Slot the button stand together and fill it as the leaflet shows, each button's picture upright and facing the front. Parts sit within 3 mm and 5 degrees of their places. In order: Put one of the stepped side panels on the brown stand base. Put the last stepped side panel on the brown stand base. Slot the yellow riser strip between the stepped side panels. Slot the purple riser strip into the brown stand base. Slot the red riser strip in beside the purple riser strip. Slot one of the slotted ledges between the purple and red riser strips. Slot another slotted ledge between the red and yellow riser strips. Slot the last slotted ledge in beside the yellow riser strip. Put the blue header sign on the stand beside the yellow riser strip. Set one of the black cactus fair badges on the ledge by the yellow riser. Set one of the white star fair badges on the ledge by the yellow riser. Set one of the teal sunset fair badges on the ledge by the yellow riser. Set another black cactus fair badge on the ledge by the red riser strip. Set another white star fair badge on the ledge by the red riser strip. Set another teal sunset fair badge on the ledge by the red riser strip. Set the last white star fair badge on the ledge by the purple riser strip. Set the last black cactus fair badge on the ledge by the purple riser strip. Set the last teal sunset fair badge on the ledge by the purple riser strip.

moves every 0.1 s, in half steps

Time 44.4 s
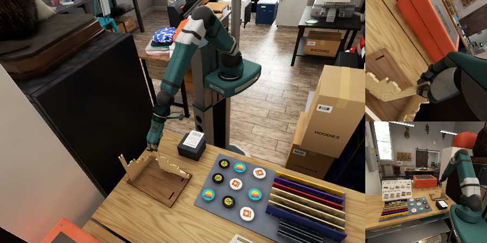C543 R444688409478597510458500409001t515539624i523554625m506555625e511580482

R485510491504488511500
R487508494504490509500
R489506494502490509500
R492504497501494506500
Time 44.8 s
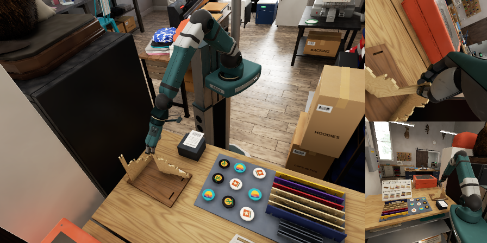C543 R441689407470595511466500406001t515539624i523554625m506555625e509582480

R498504500
hold
hold
Rt503520492i498489496m500489494
R500500502t503522490i497488495m500488493
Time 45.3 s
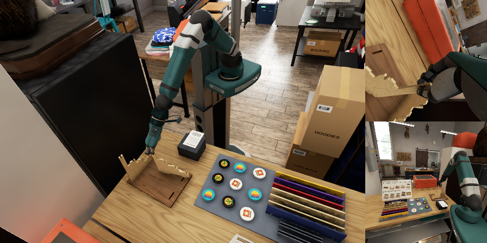C543 R441690407469595510467500406001t515539624i524554625m506555625e509582480

R500490502t504523490i497488495
R500474498502500500500
R514454488504492501500
R529446477508484501500
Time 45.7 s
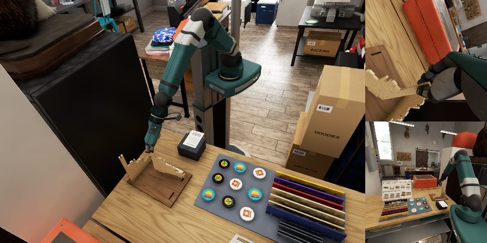C543 R442684406469594511469501405000t515539624i523554625m508554624e511580481

R535466466511478504500
R532492459515474505500
R530504457517472505500
R530504457517470505500
